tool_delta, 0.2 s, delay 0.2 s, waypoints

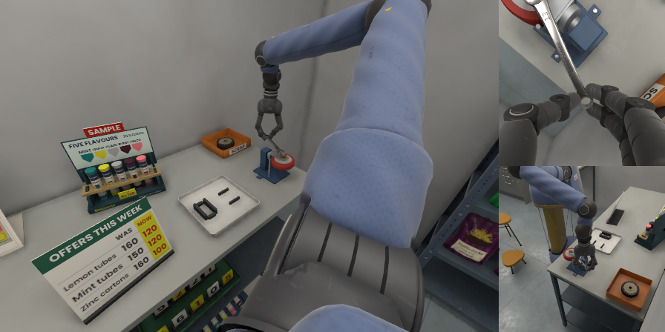R 88 445 916, -2 100 -5, -99 -1 14, 7, tips 0 -13 174, 15 14 179, -15 18 179. Base. Head -62 34. Camera 581, 0 56 83, 100 0 0

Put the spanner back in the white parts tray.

R510502474501500487493t500518491i500483493m500483493 B500500500 E505500
